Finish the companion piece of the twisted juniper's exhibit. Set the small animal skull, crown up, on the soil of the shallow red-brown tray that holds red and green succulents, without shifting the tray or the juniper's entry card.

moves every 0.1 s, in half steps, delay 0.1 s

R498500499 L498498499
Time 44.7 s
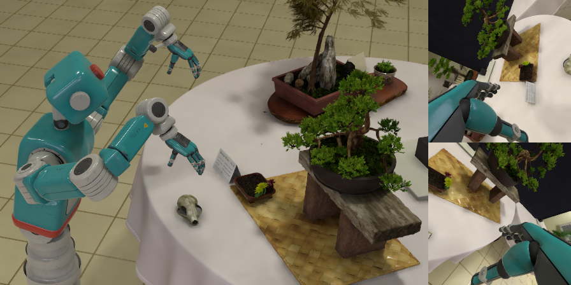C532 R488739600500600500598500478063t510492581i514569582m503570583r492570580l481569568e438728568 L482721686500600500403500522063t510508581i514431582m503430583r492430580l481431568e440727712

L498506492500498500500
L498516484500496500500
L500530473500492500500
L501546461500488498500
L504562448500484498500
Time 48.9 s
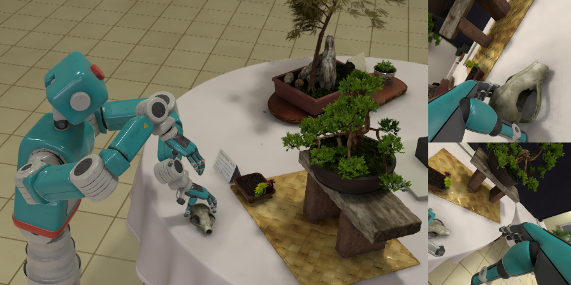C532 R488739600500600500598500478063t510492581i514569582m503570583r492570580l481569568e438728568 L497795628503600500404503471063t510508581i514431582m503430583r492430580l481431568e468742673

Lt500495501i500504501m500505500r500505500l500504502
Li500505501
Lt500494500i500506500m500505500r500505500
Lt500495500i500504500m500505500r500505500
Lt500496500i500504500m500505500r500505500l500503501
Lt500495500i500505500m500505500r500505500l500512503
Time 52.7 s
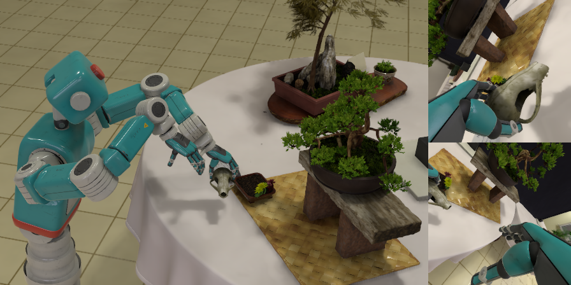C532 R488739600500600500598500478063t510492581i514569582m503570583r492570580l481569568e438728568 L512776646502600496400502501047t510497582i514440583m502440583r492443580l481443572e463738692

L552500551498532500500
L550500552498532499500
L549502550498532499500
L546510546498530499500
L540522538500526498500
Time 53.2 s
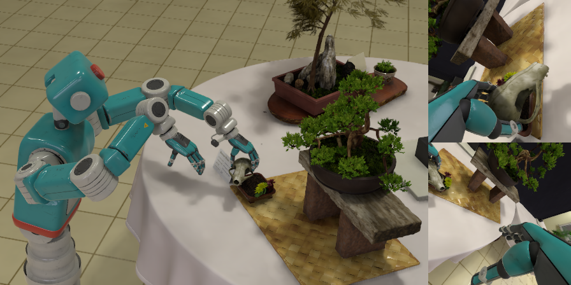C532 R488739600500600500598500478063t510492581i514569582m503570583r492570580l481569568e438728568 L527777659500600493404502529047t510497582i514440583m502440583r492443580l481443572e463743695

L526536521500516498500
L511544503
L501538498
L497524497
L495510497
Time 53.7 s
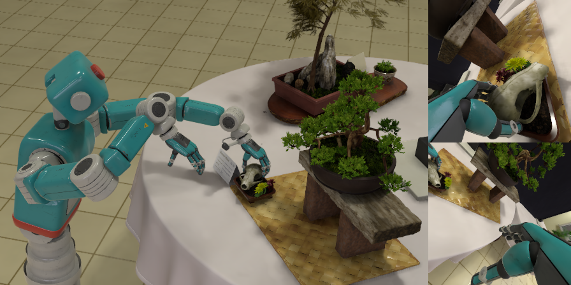C532 R488739600500600500598500478063t510492581i514569582m503570583r492570580l481569568e438728568 L534786664500600492409503541047t510497582i514440583m502440583r492443580l481443572e466751688

hold
hold
hold
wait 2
L489498498
L489498497
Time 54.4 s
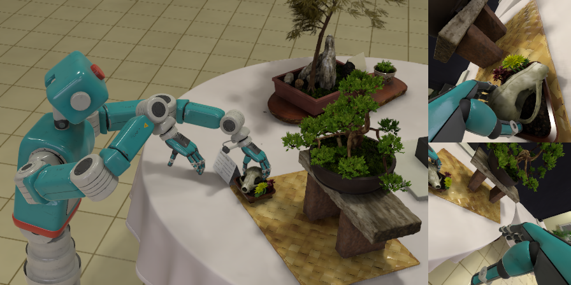C532 R488739600500600500598500478063t510492581i514569582m503570583r492570580l481569568e438728568 L534788664500600492409503541047t510497582i514440583m502440583r492443580l481443572e466751688

hold
hold
Lt500480498i500511500m501506500r500504500
Lt500490500i500505500m501503500r500502500
Lt500501500i500499500m499500500r500499500
Lt500502500i500498500m499498500r500497500l500499500
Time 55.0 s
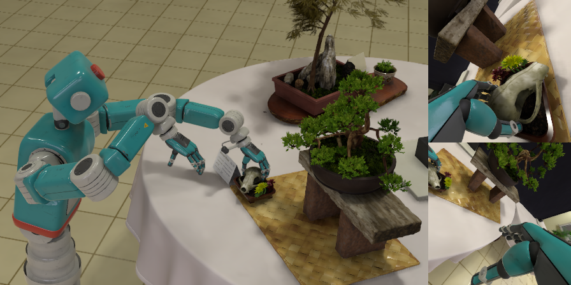C532 R488739600500600500598500478063t510492581i514569582m503570583r492570580l481569568e438728568 L534788664500600492409503541047t510497582i514440583m503440583r491443580l481443572e466751689

Lt500504500i500496500m500496500r500495500l500495499
Lt500505500i500495500m500494500r500492500l500491497
Lt500505500i500495500m501496500
Li500499500l500495498
Lt500502500i499500500m500499500r500497500l500497499
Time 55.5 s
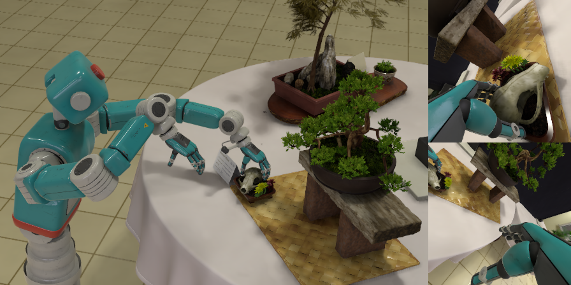C532 R488739600500600500598500478063t510492581i514569582m503570583r492570580l481569568e438728568 L534788664500600492409503541059t510503582i514434583m502434583r491436581l481437570e466751689

L494488499t500503499i500498499m500497500r500496500l500497498
L494474499
L494458501
L492446502m500499500
L486436501e500468498
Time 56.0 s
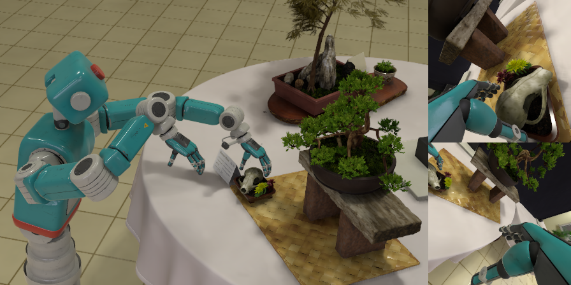C532 R488739600500600500598500478063t510492581i514569582m503570583r492570580l481569568e438728568 L534783664500600492409503541063t510507581i514431582m503431583r491430580l482433569e466749689

L476432502e492460508
L459434502e482464529
L441440502
L443452502
L457468502
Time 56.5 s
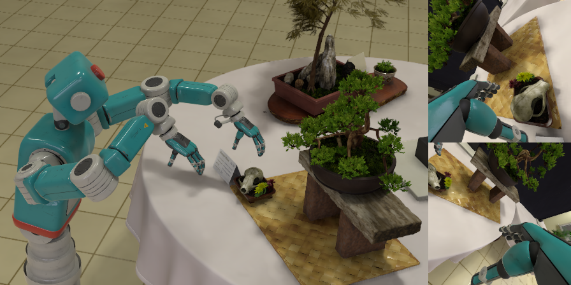C532 R488739600500600500598500478063t510492581i514569582m503570583r492570580l481569568e438728568 L527767665500600492409503541063t510508581i514431582m503430583r491430580l482433568e461740696

L475482500
L487492499
hold
hold
hold
hold
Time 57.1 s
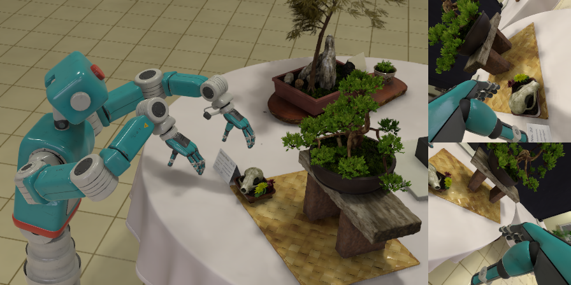C532 R488739600500600499598500478063t510492581i514569582m503570583r492570580l481569568e438728568 L521762665500600492409503541063t510508581i514431582m503430583r491430580l481432568e458738700

hold
L499500496
hold
hold
hold
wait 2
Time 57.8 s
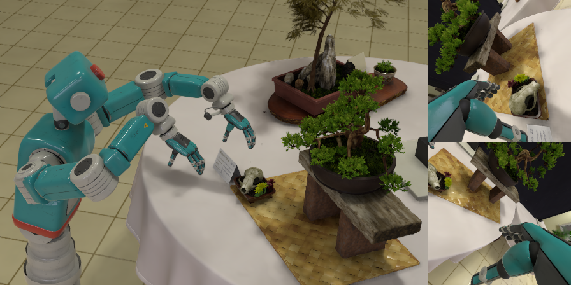C532 R488739600500600500598500478063t510492581i514569582m503570583r492570580l481569568e438728568 L521762665500600492409503541063t510508581i514431582m503430583r491430580l481432568e458738700

hold
hold
hold
hold
hold
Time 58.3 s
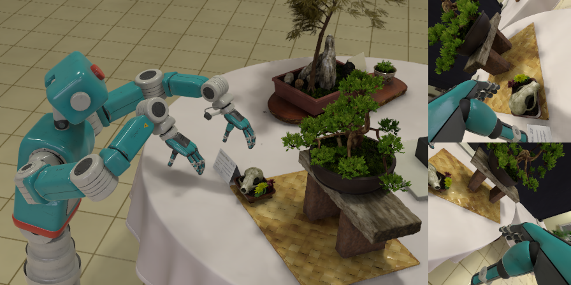C532 R488739600500600499598500478063t510492581i514569582m503570583r492570580l481569568e438728568 L521762665500600492409503541063t510508581i514431582m503430583r491430580l481432568e458738700

done
